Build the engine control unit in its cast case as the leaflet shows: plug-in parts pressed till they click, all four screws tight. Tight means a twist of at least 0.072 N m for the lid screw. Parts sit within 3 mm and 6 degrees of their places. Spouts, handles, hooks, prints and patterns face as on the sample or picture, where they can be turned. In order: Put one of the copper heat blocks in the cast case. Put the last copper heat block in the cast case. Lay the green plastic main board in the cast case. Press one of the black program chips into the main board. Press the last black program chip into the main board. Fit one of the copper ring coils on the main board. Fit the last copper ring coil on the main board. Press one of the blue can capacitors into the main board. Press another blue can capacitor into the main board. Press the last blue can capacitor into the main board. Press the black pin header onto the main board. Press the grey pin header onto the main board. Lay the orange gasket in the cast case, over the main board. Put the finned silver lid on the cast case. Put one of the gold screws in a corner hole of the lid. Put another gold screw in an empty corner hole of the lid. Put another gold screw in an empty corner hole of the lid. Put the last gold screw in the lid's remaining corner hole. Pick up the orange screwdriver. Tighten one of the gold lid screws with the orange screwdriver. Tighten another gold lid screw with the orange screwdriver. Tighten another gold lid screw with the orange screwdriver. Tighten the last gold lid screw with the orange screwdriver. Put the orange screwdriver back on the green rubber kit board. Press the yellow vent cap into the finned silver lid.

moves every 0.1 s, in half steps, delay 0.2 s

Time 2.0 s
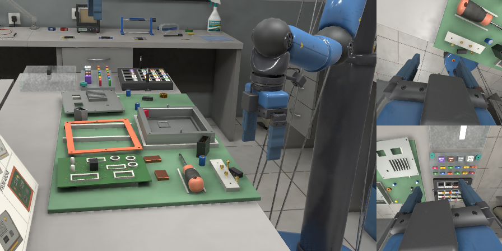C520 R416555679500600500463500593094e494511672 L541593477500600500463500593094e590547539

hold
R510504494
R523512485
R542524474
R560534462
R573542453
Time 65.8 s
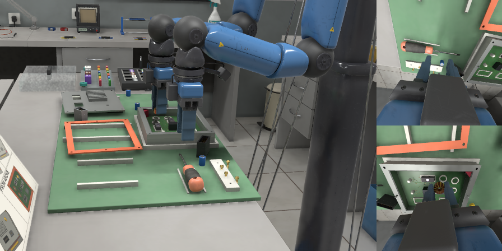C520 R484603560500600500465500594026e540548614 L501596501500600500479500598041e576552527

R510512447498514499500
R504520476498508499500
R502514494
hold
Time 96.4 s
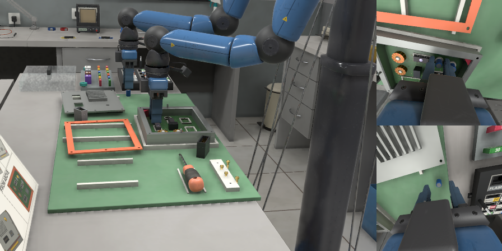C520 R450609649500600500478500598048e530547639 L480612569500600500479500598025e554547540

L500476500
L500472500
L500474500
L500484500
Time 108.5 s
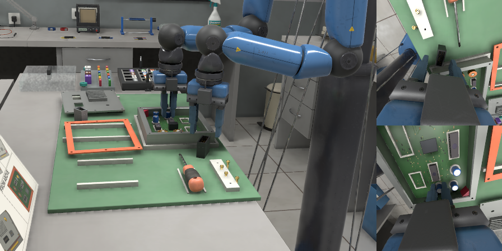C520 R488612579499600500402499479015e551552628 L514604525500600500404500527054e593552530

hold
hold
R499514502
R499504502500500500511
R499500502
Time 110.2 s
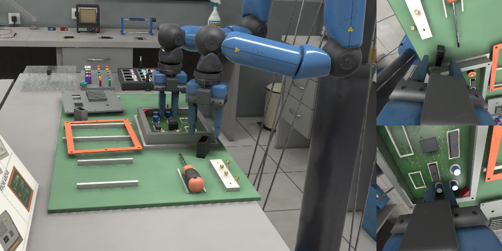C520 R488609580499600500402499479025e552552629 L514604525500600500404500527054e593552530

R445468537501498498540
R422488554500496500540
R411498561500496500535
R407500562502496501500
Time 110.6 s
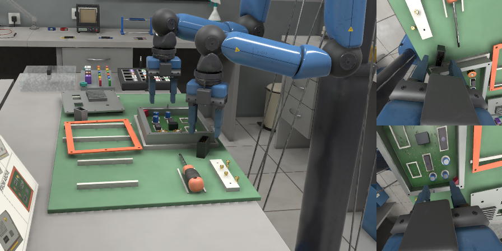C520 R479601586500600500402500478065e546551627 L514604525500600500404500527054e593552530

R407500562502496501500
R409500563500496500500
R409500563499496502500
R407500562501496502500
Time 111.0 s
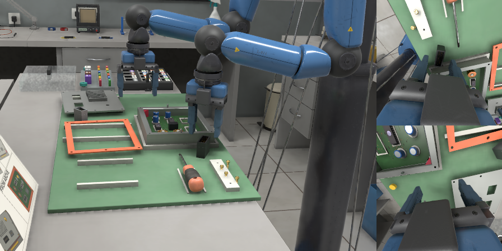C520 R459601599501600500403501475093e532548626 L514604525500600500404500527054e593552530

R407498562502496501500
R412500559500496500500
R425510550499496502500
R442520538
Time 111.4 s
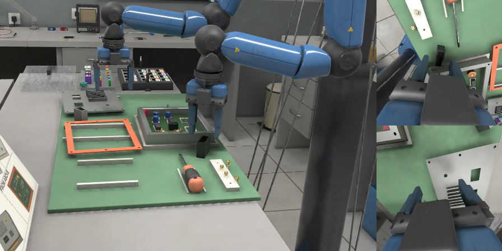C520 R438601613501600500404501472093e515540628 L514604525500600500404500527054e593552530

R468526520501498502500
R488526507
R500516500
hold
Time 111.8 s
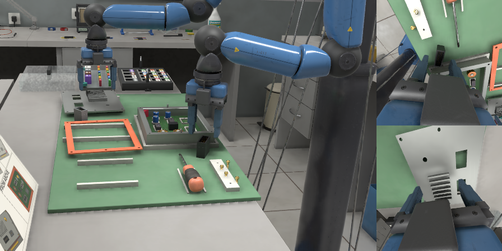C520 R428606620500600500405500470093e506535629 L513604525500600500404500527054e593552530

R502502499500500500500
hold
hold
L499516502500500500486
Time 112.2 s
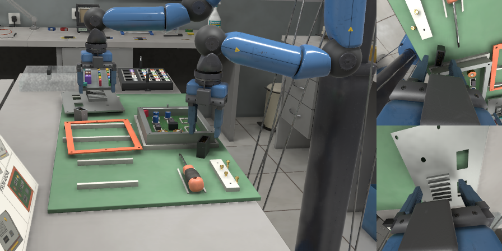C520 R428607620500600500405500470093e506535629 L514604525500600500404500527054e593552530

R500498500 L499532502
L500538500
L500534500
R500500500 L500520500
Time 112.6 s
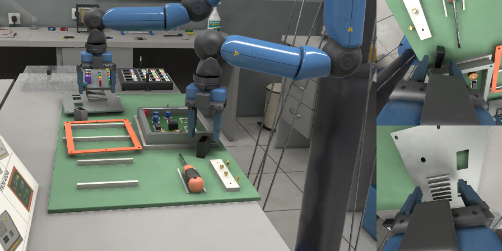C520 R428607620500600500405500470093e506535629 L513608525500600500404500527041e593552530

hold
hold
L500500500500500500460
hold
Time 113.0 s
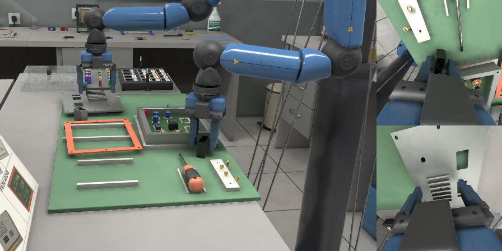C520 R428607620500600500405500470093e506535629 L513612525500600500404500527040e593552530

hold
hold
hold
hold
hold
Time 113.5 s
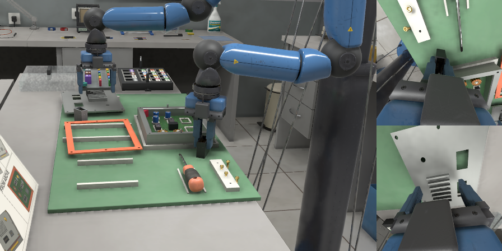C520 R428607620500600500405500470093e506535629 L513612525500600500404500527021e593552530

hold
L500482500
L500464500
L501442502
L499430512500496500500
L489444541500482500500
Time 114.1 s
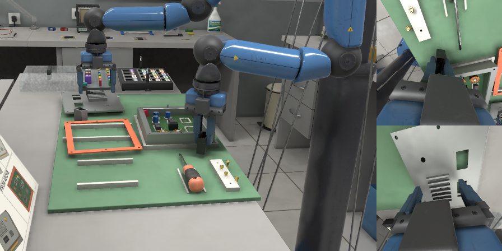C520 R428607620500600500405500470093e506535629 L513607525500600500404500527021e593552530

L481468572500466500500
L477486593502458499500
L475496601502454501500
L478506591502458501500
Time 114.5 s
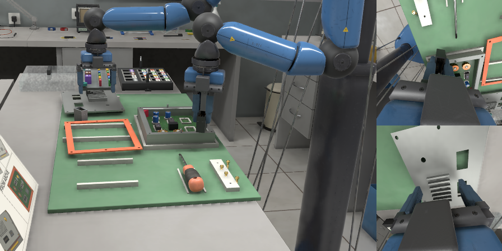C520 R428607620500600500405500470093e506535629 L511597536500600499400500509021e588552529

L483516572502466501500
L491524543502480501500
L495526517502492501500
L501518504
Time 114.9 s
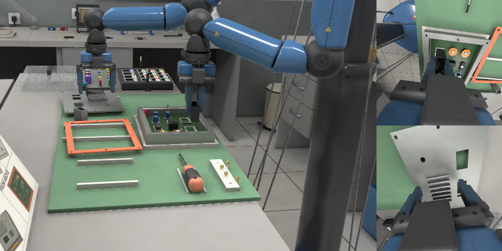C520 R428607620500600500405500470093e506535629 L506599554500600500402500481021e581552530

hold
hold
hold
hold
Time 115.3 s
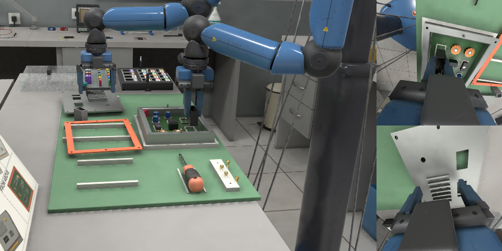C520 R428607620500600500405500470093e506535629 L506602556500600500402500479021e581552530

hold
hold
L499508498
L499518498
L501522498500498500500
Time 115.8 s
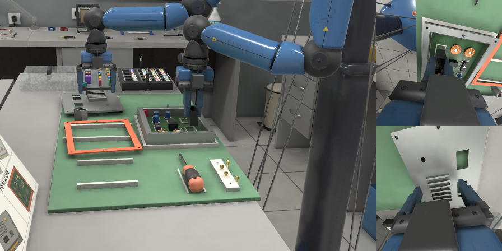C520 R428607620500600500405500470093e506535629 L506602556500600500402500479021e581552530

L501520498
L500516500
L500514500
L502508501
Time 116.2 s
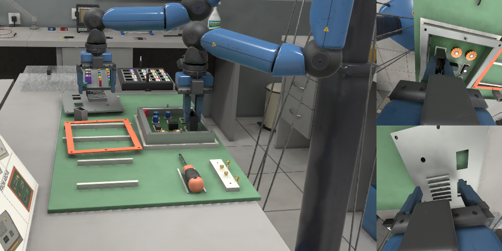C520 R428607620500600500405500470093e506535629 L506607555500600500402500478021e582552530

L500502500
hold
hold
hold
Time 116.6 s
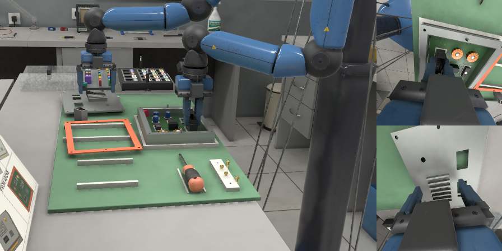C520 R428607620500600500405500470093e506535629 L506608555500600500402500479021e582552530

L500510500
L500516500
L500524500
L500530500
L500530500
hold
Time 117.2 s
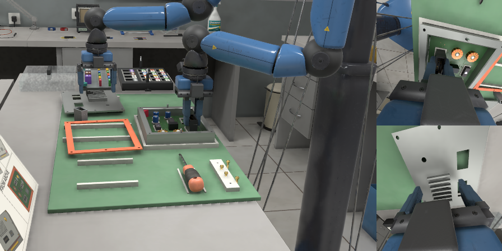C520 R428607620500600500405500470093e506535629 L506608555500600500402500479021e581552530

hold
hold
hold
L500524500
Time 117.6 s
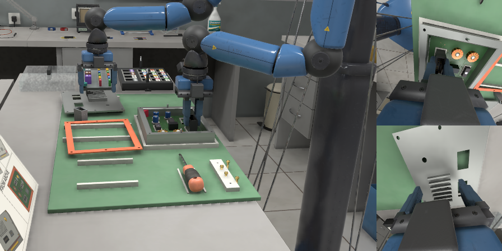C520 R428607620500600500405500470093e506535629 L506608555500600500402500479021e581552530

L500516500
L500508500
L500502500500500500511
L500500500
hold
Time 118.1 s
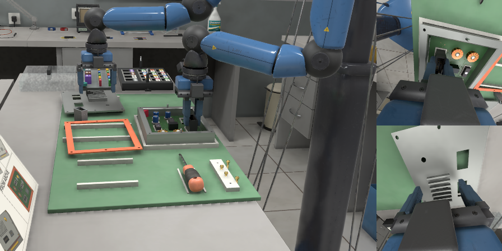C520 R428607620500600500405500470093e506535629 L506608555500600500402500479021e582553530

hold
hold
hold
hold
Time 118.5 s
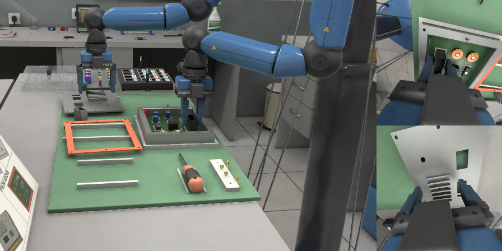C520 R428607620500600500405500470093e506535629 L506608555500600500402500479032e582552530

hold
R501488496500498500461 L501482498
R499478487502496501500 L503464495500500500509
R498480462503486503500 L513458474
R497488433505476505500 L525462447
R497496410506468508500 L537478417
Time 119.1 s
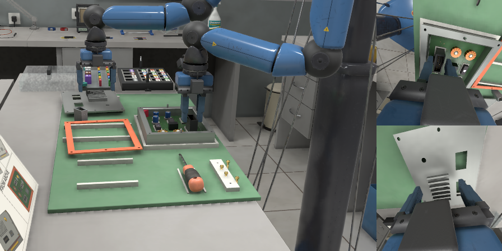C520 R428604618499600501406500467093e507535627 L506603554499600500402499479032e583552529

R496500398508462508500 L547494394
R496500391509460506500 L549500387
R493498393509462506500 L549500387
R495500403509466506500 L548502389
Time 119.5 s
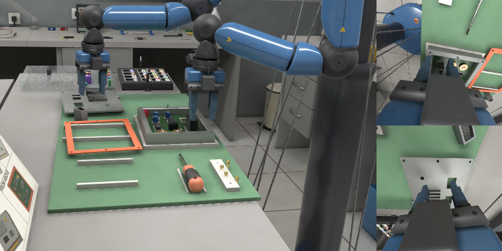C520 R427604595493600506420498441054e506532617 L516599532500600501402500478041e595551529

R495502416509470505500 L547504393
R496500437507476504500 L537516415
R497498458503484503500 L526532443
R499500479502492501500 L512542470
